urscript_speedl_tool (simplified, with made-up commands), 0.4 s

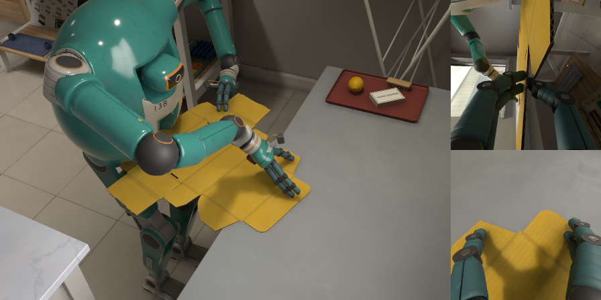R 105 1014 981, 69 72 -7, -5 -5 -100, 126, tips 0 -73 146, 12 74 147, -12 70 148. L -93 1025 1310, -13 13 -98, -1 99 13, 0, tips 0 6 144, 12 -6 146, -12 -8 146. Base. Camera 1835, -6 68 73, 100 8 0

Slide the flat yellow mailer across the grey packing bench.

right: speedl(in_tool([0.028, 0.004, 0.024, 0.15, 0.01, -0.16]), a=5)
right: rq_move(0)
right: set_thumb([0.000, 0.000, 0.000])
right: set_index([0.000, 0.000, 0.000])
right: set_middle([0.000, 0.006, -0.002])
left: speedl(in_tool([0.028, -0.024, 0.055, -0.03, -0.21, -0.10]), a=5)
left: rq_move(255)
left: set_thumb([0.000, 0.000, 0.000])
left: set_index([0.000, 0.000, 0.000])
left: set_middle([0.000, 0.000, 0.000])
set_base([0.000, 0.000, 0.000])
